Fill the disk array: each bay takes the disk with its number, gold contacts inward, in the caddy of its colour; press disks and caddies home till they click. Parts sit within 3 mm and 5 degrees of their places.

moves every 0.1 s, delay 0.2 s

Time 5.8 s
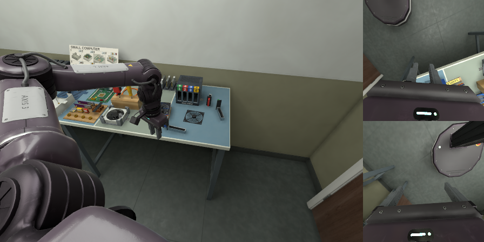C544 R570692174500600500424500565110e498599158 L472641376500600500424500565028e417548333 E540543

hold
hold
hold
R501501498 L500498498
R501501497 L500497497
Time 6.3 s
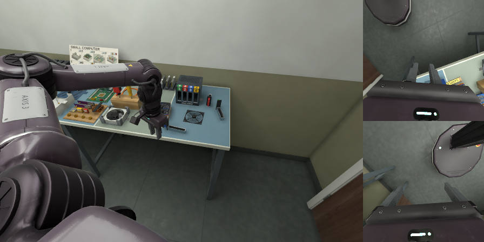C544 R570692173500600500424500565110e498599157 L472641376500600500424500565028e417548332 E540543

hold
hold
hold
B501501500
B503505499
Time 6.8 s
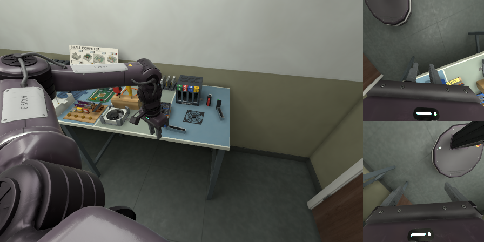C544 R570692173500600500424500565110e498599157 L472640375500600500424500565028e417548332 E540543

B507510498
B511516497
B514522497
B518527496
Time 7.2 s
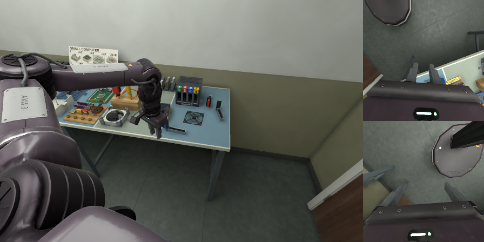C543 R570692174500600500424500565110e498599158 L472640376500600501424500565028e417548333 E540543

B521531494
B524535493
B526539493
B529544493
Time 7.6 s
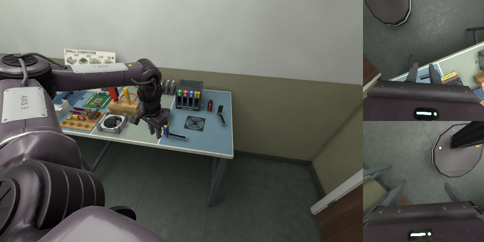C544 R570692173500600500424500565110e499599155 L472640376500600500424500565028e417548330 E540543

B532547492
B534550491
B536553491
B538555490
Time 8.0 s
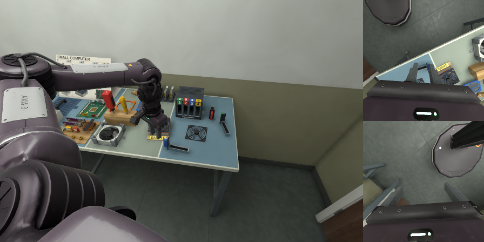C544 R570692173500600500424500565110e499599155 L472640376500600500424500565028e418548330 E540543

B539557490
B539558490
B540559490
L500499498 B541560489
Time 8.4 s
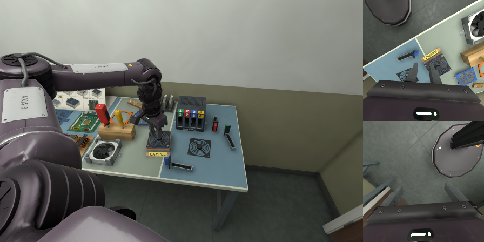C544 R570692173500600500424500565110e499599154 L472640375500600500424500565028e418548329 E540543

B540560489
B540559490
B539557491
B538556490
